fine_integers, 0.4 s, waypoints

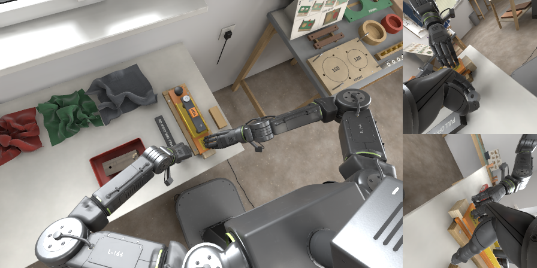R 369 -22 53, 38 8 -92, -13 99 3, 81, tips 12 -10 103, 18 92 103, 4 89 105, -11 90 102, -24 88 86. L 353 136 29, 0 0 -100, -12 99 0, 19, tips 13 -22 104, 17 -54 106, 3 -53 105, -10 -47 102, -23 -49 92. Base. Camera 244 231 866, 20 -23 -95, -36 -92 15
36950,-2191,5261,-1688,27367,823,8060,1222,-1026,10299,1783,9150,10317,353,8943,10490,-1092,8960,10232,-2353,8788,8573,35273,13578,2883,-1913,31340,22,1853,1255,-2232,10411,1750,-5435,10555,310,-5254,10500,-1032,-4733,10240,-2266,-4938,9203,0,0,0

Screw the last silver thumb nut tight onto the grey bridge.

37049,-2226,4654,-1757,27373,376,8060,1219,-1058,10384,2342,8912,10335,379,9000,10505,-1088,8972,10230,-2364,8738,8594,36084,12713,12835,-1860,31385,-18,314,1354,-3334,10112,1749,-4636,10356,317,-5005,10411,-1033,-4765,10240,-2271,-4931,9205,16,10,2
